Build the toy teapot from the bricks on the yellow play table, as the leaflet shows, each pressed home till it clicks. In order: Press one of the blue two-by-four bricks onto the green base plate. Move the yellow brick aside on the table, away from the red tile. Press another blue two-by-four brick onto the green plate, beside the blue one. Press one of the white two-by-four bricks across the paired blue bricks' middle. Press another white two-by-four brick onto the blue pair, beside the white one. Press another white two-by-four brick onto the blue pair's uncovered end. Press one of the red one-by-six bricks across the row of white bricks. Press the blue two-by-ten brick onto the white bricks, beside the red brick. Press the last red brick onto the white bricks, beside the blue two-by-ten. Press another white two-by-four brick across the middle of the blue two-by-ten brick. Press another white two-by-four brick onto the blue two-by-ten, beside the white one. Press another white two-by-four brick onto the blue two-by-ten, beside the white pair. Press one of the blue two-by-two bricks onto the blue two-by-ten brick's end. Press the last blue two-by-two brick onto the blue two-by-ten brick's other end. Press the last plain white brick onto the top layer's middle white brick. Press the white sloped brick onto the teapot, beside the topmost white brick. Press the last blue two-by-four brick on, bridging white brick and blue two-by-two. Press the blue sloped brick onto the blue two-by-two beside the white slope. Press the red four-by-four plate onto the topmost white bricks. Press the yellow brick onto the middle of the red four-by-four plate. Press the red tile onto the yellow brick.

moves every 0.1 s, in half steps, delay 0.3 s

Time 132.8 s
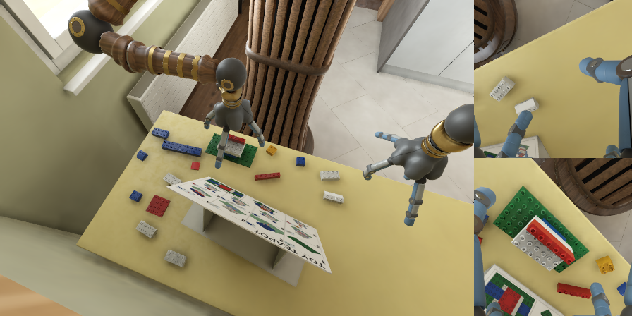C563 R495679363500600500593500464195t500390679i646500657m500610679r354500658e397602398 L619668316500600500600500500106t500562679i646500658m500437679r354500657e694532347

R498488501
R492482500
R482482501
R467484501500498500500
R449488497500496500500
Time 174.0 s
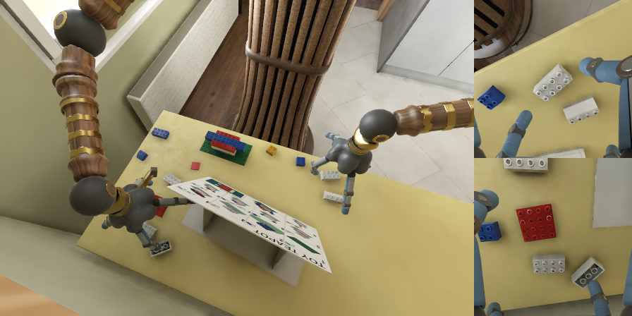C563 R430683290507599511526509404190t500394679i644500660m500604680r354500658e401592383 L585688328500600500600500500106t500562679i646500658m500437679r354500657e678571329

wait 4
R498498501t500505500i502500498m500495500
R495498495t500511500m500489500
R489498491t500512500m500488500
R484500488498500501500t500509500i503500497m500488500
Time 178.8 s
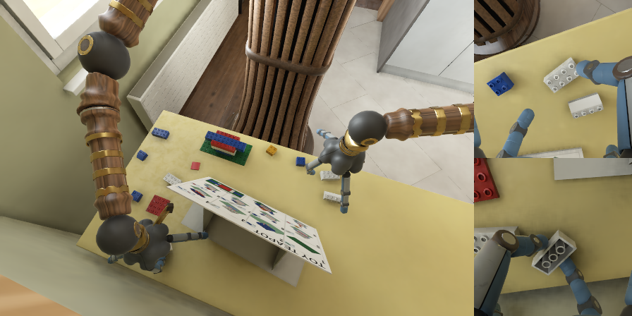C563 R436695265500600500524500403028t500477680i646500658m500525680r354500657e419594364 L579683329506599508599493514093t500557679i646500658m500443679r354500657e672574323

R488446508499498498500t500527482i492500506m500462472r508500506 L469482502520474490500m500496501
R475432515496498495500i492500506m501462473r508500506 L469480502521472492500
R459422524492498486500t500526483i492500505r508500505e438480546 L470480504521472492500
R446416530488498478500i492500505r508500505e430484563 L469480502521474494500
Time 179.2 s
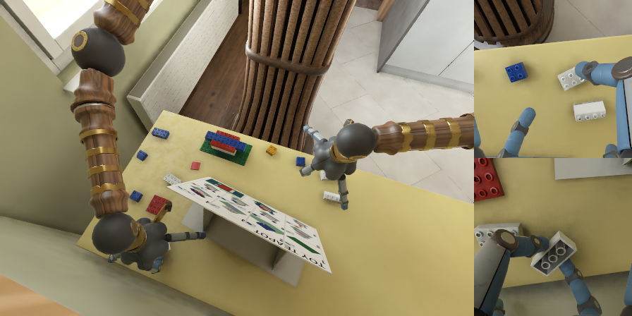C563 R436691266500600500524500403025t500479677i638500664m499523677r361500663e417592365 L572679330511596525593481533090t500555679i645500658m500445679r354500658e664578318

R440414531487496475500i492500505r508500505e436490570 L469482502522474496500
R441416535486496473500i492500505r508500505e445496571 L472482504522472496500
R447418542486496473500i491500505r508500505e450500574 L474482503522472496500
R456420550486496473500i491500504r509500504e457504576 L474482503522472498500
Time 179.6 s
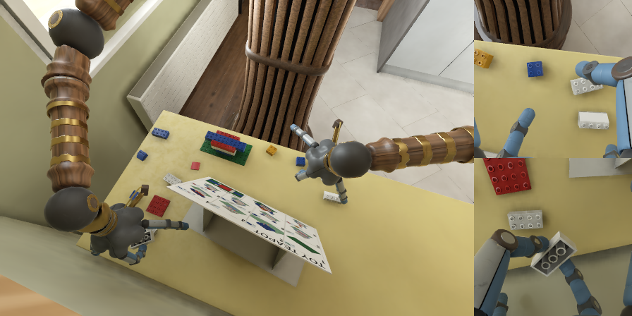C563 R427673270511599492525490404025t500479677i629500670m500523677r371500670e403588376 L565675330509590543583469547092t500556679i646500657m500444679r354500658e659582316

R470428564486496473500e463516585 L473482501521472500500
R488436578488496472500i495500502r506500503e472528595 L475484501521472502500
R512454588488496472500e484542600 L476484503522472504500
R530470593488496470500e497554602 L474482503522472504500
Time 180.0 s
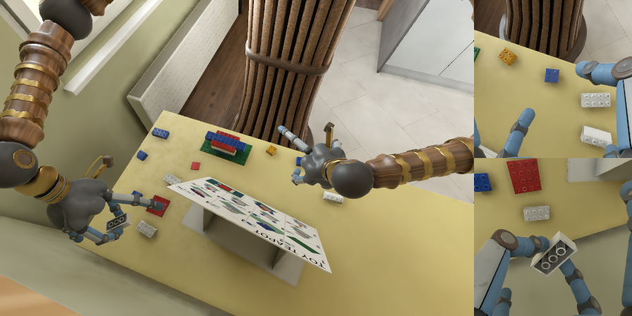C563 R417655280530594482525474407025t500479677i619500675m500523677r381500675e391587394 L559670331500581558570458558092t500556679i646500657m500444679r354500658e657587317

R543486594488496470500e513566600 L474482505522472504500
R550496592488494470500e527570596 L476484505521472507500
R556502590488494470500e538572591 L476484505521472509500
R556504590488494472500e546572589 L476482503521472509500
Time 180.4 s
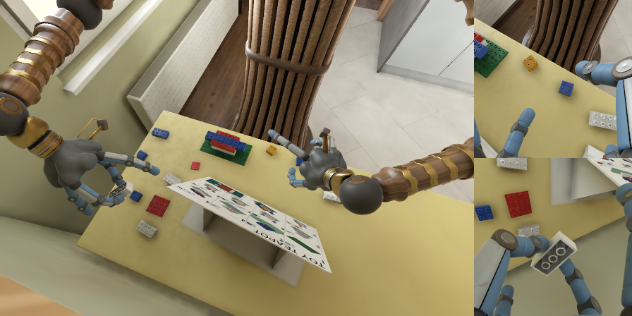C563 R420646299549583474520460411025t500479677i616500677m500523677r384500677e386596418 L552666332484570569557449564092t500556679i646500657m500444679r354500658e658593321

R558504590488494472500e555570586 L474482505519472509500
R560502587489494470500e564568582 L474484505520472511500
R561502587489494470500e571564576 L476484505520472513500
R566504581490494472500e578560570 L476484505518472514500
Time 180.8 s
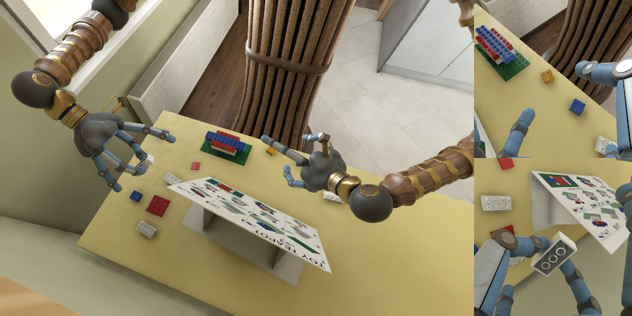C563 R433646319565569468514448416025t500479677i616500677m500523677r385500677e394612442 L546662333465557574546442567092t500556679i646500657m500444679r354500658e660600328

R576504572490494472500e583556560 L476484505516472514500
R585504559490494472500e584552549 L475482507516472514500
R593502545488494472500e561532541 L475482507517470516500
R600500530488492470500e521502540 L475484507515470517500
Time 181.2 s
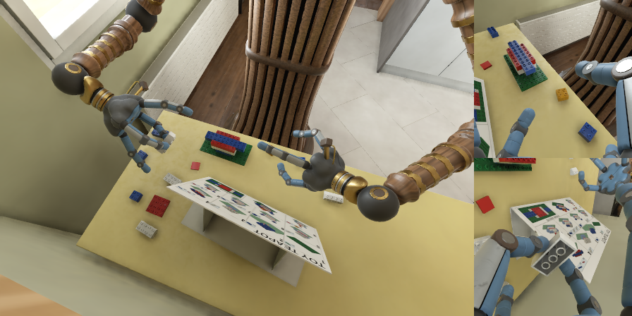C563 R447646337578550464504438422025t500479677i616500677m500523677r385500677e411627461 L539658333444542572537436567092t500556679i646500657m500444679r354500658e663608339

R602502515490492470500e489484528 L475484507513472517500
R602506503490494472500e476480511 L473484507514472519500
R604506494490496472500e475486492 L472484506514472519500
R603504488490496472500e477492477 L475482507512472520500
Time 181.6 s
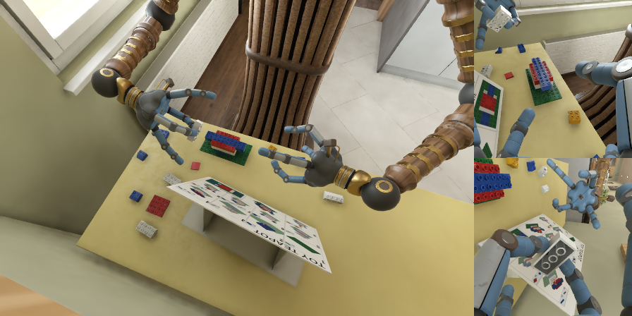C563 R468645345588529463492431428025t500479677i616500677m500523677r385500677e424634473 L533654334425526561530432566092t500556679i646500657m500444679r354500658e666617353

R600504485492496477500e474494466 L475482507509474518500e500520560
R591504485493498483500e472492460 L473480507507476517500e506506538
R572502488497500488500e476492465 L473482507506482513500e510496512
R548502493e489498476 L477484506504490507500e509490493
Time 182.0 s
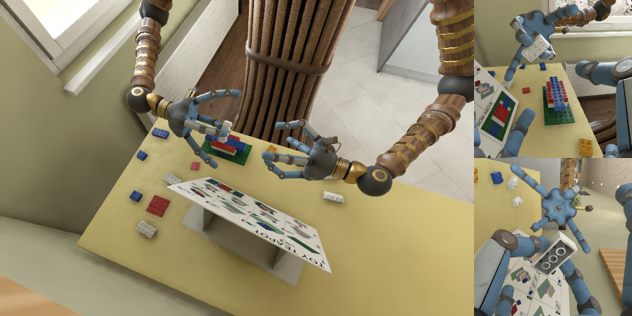C563 R491645343593507465481429432025t500479677i616500677m500523677r385500677e419630472 L526649335411509545526429566092t500556679i646500657m500444679r354500658e665626370

R524502497e499502490 L487490504501496504500e504492491
Re501502496
R502500501
hold
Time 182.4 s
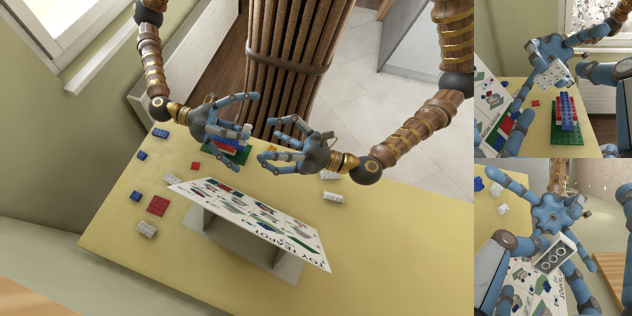C563 R505645341594500466476429434025t500479677i616500677m500523677r385500677e415629465 L521645335406500535524429566092t500556679i646500657m500444679r354500658e667625374

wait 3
L502500501
hold
Rm502462473
hold
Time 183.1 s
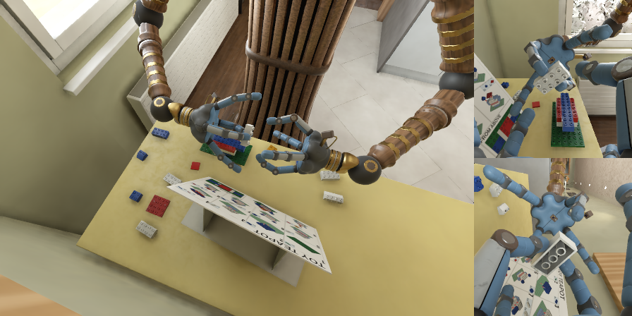C563 R505645341594501466476429434025t500479677i616500677m500523677r385500677e415629465 L520645335406500535525429566092t500556679i646500657m500444679r354500658e667625374

hold
L485500504494498502500
L469500509489498505500
L460498513489500505500
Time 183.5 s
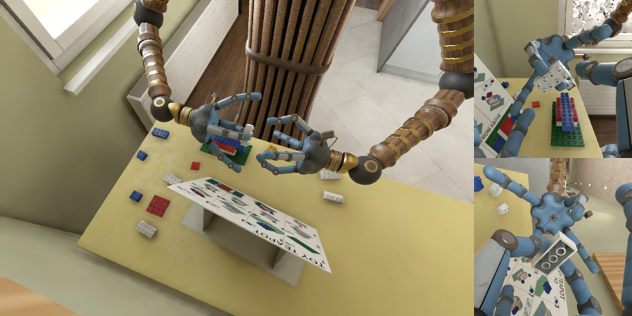C563 R505645341594501466476429434025t500479677i616500677m500523677r385500677e415629465 L521645335406500535525429566092t500556679i646500657m500444679r354500658e667625374

L459498516492500502500
L463498515
L472498512
L488498508
